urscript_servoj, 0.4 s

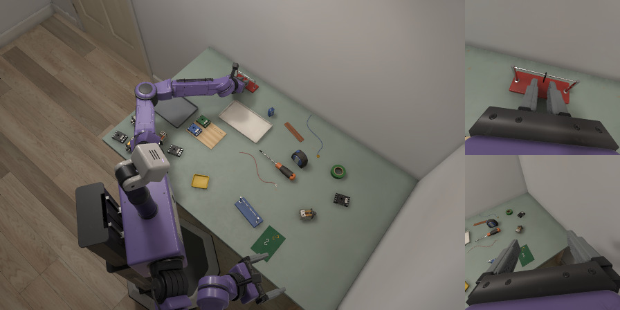R joints 142 89 102 130 63 112 -2, 376 -310 356, 82 11 -56, 17 -98 5, 94. L joints 122 89 51 95 27 60 49, 567 635 36, 62 51 -60, 64 -77 0, 22. Torso joints 584. Base. Camera 219 -447 1415, 12 45 -89, 97 -25 1
servoj([2.4807, 1.5462, 1.7743, 2.2768, 1.1082, 1.9529, -0.0284]) # right
rq_move(0) # right
servoj([2.1322, 1.5475, 0.8963, 1.6595, 0.4715, 1.0518, 0.8580]) # left
rq_move(195) # left
set_torso([0.584])
set_base([0.000, 0.000, 0.0000])

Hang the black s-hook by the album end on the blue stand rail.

servoj([2.1327, 1.5472, 0.8967, 1.6590, 0.4724, 1.0523, 0.8563]) # left
rq_move(212) # left
set_base([0.000, 0.000, 0.0005])
